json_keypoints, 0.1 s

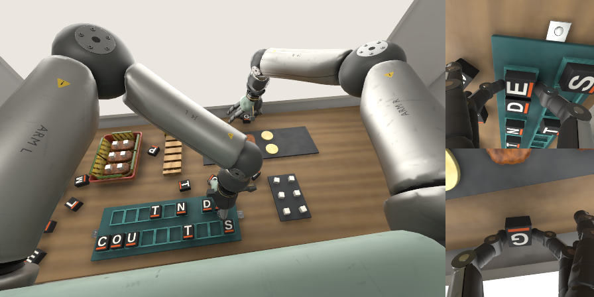R 717 -201 50, 22 3 -98, 8 100 5, 29, tips 0 -25 145, 23 80 144, 0 22 146, -23 85 142. L 333 -25 36, 7 17 -98, -100 0 -7, 38, tips 0 29 145, 23 -84 143, 0 -28 147, -23 -78 145. Base. Camera 129 -11 639, 58 -8 -81, -13 -99 0
{"right": {"points": [690.2, -204.5, 166.9, 714.6, -225.4, 48.8, 718.5, -177.1, 51.0], "thumb": [0.0, -24.6, 144.8], "index": [23.0, 80.3, 144.3], "middle": [0.0, 21.7, 146.0], "ring": [-23.0, 85.5, 141.8]}, "left": {"points": [324.6, -45.0, 154.0, 303.5, -24.6, 34.0, 361.7, -24.4, 38.0], "thumb": [0.0, 28.6, 144.6], "index": [23.0, -84.4, 142.9], "middle": [0.0, -27.5, 146.8], "ring": [-23.0, -77.8, 144.8]}, "base": [0.0, 0.0, 0.000]}

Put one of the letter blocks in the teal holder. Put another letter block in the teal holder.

{"right": {"points": [683.1, -193.0, 192.9, 707.0, -205.4, 74.8, 710.0, -172.0, 76.6], "thumb": [0.0, -14.6, 141.7], "index": [23.0, 79.0, 145.0], "middle": [0.0, 7.7, 141.0], "ring": [-23.0, 81.5, 143.8]}, "left": {"points": [324.6, -44.7, 156.4, 301.6, -24.4, 36.2, 363.9, -24.2, 40.5], "thumb": [0.0, 31.6, 144.5], "index": [23.0, -88.4, 140.9], "middle": [0.0, -30.5, 146.8], "ring": [-23.0, -82.8, 142.8]}}
